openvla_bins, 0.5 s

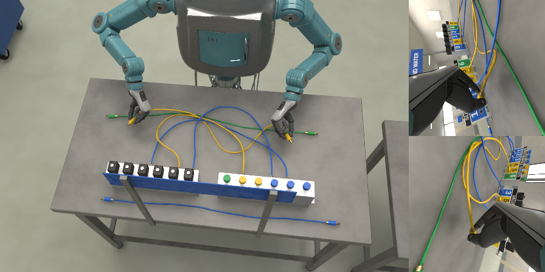R -287 -67 1574, -52 69 50, 76 65 -10, 4, tips 16 33 124, 16 59 126, 7 45 63. L 321 -2 1508, 35 91 22, 91 -39 15, 4, tips 15 -32 124, 16 -59 125, 6 -45 63. Base. Camera 1427, -4 -46 -89

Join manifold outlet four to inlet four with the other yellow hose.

119 175 111 102 118 65 0 128 131 127 128 125 126 128 128 128 65 153 124 132 158 186 0 129 127 128 128 129 128 128 128 128 128 128 128
